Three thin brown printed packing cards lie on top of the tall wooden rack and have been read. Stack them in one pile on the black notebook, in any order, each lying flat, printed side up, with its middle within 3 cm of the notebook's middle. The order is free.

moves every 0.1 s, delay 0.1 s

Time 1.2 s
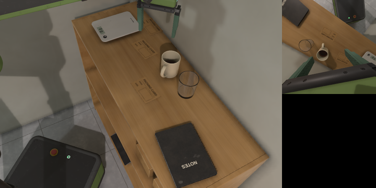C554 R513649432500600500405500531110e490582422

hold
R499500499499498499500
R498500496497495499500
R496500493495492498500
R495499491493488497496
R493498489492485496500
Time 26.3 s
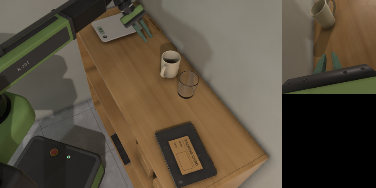C554 R510702484558575468423539450020e456652486

R514510568520491502500
R505509562518493504500
R498507550514494504500
R495505537510496503500
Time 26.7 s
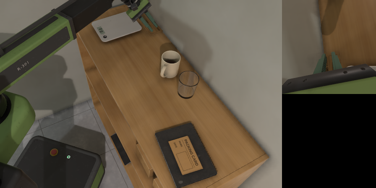C554 R515706508559580493427550453020e461652493

R496503521
R498501510
hold
hold
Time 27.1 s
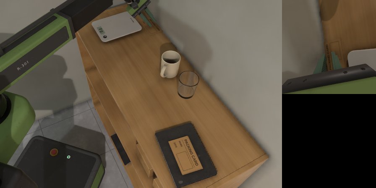C554 R514707518557582502427552455020e461652496

hold
R500503498500500503500
R499505497500500505500
R499507497500500506500
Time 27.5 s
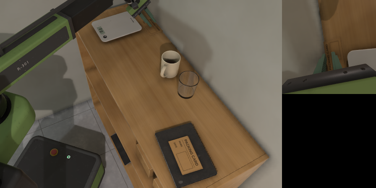C554 R514708517556583502426551455020e461652496

R500506498500500505500
R504504492499500503500
R508502483497501501500
R514501471496501501500
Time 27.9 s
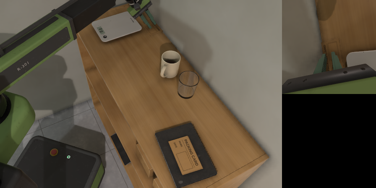C554 R514709516551586502424546455019e464652495

R517501463494502500500
R518500457492502501500
R516500454490503501500
R510501458488503502500
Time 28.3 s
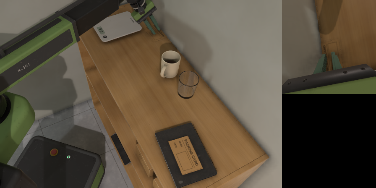C554 R519709503550586494422542453019e469652489

R503501464486504504500
R496501473485504506500
R491501478485505507500
R488501482486504509500
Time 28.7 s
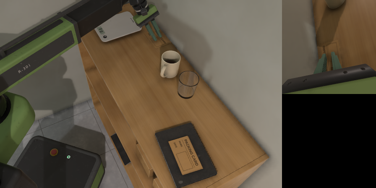C554 R519710492545587479418531451019e472652486

R485501485487504510500
R485502489490504510500
R487501492492503509500
R491498496493503505500
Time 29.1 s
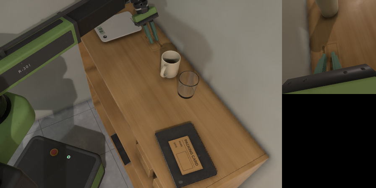C554 R515710487535587465414515451019e475652491

R494495500493502502527
R495494503493502502500
R495495505494502503540
R495497506495502505540
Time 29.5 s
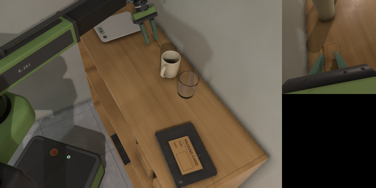C554 R512709487530585457412507453045e476652495

R495499506496502506540
R497500504498501505531
R498500503
hold
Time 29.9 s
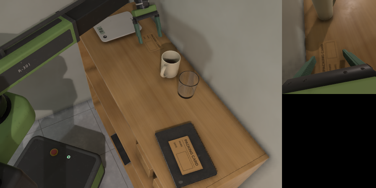C554 R511709488524585453411500454098e478652501

R500499500500500500500
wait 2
R501502499502504501492
R502504498504508502500
R502506498505507502500
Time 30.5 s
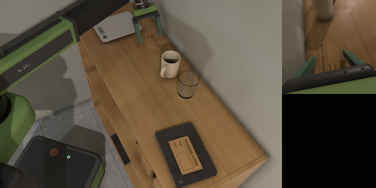C554 R511709488523585453411500455094e479652501

R501506498505504502500
R500505499504501501500
hold
R500501500501500501500
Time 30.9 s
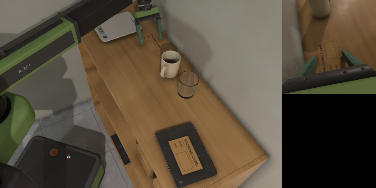C554 R511711488518588456408500461090e482652498

hold
hold
R500501500500500500483
hold
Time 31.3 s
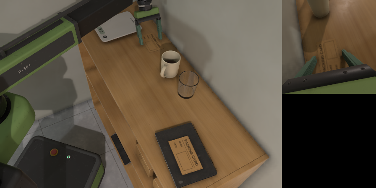C554 R511711488518588457408500461090e483652498

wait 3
R501500501500500500497
hold
hold
R501496500497500499500
R499491498493500497500
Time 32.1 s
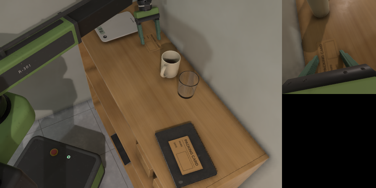C554 R511711488518588457408500461075e483652498

R494485489488500495500
R488480477486500494500
R482480460487501495500
R478482448489501496500
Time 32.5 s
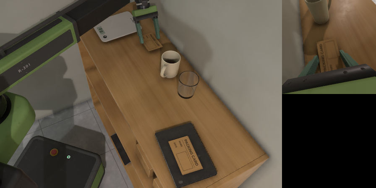C554 R510708486521583449408500461075e479652500

R476486440492501497500
R477489437494501498500
R480493436496501498500
R484496435
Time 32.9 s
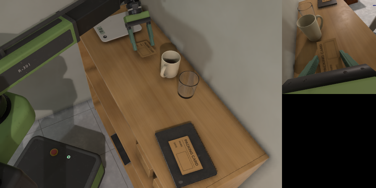C554 R503702467525575439408500462075e468652487

R487497434499501500500
R490498434
R493499434499502500500
R497500434
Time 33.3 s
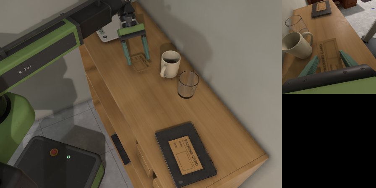C554 R496701441525573437407500463075e462652465

R500500434499502500500
R504499434
R508499434
R512499434500501500500
